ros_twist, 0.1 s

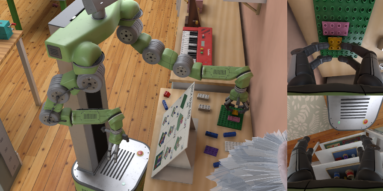R 159 -166 648, 0 0 -100, 0 100 0, 126, tips 18 -74 147, 18 74 147, -18 74 147, -18 -74 147. L 673 255 749, 0 -1 -100, -100 -10 0, 25, tips 18 20 131, 18 -21 131, -18 -15 129, -18 15 129. Base. Camera 767 -1161 2109, -30 67 -68, 92 40 -2

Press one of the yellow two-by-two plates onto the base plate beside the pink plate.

right_twist: {linear: {x: 0.000, y: 0.000, z: 0.000}, angular: {x: 0.00, y: 0.00, z: 0.00}}
right_gripper: {position: 0.126}
right_thumb: {thumb_x: 0.000, thumb_y: 0.000, thumb_z: 0.000}
right_index: {index_x: 0.000, index_y: 0.000, index_z: 0.000}
right_middle: {middle_x: 0.000, middle_y: 0.000, middle_z: 0.000}
right_ring: {ring_x: 0.000, ring_y: 0.000, ring_z: 0.000}
left_twist: {linear: {x: 0.000, y: 0.000, z: 0.000}, angular: {x: 0.00, y: 0.00, z: 0.00}}
left_gripper: {position: 0.010}
left_thumb: {thumb_x: 0.000, thumb_y: 0.000, thumb_z: 0.000}
left_index: {index_x: 0.000, index_y: 0.000, index_z: 0.000}
left_middle: {middle_x: 0.000, middle_y: 0.000, middle_z: 0.000}
left_ring: {ring_x: 0.000, ring_y: 0.000, ring_z: 0.000}
cmd_vel: {linear: {x: 0.000, y: 0.000}, angular: {z: 0.00}}
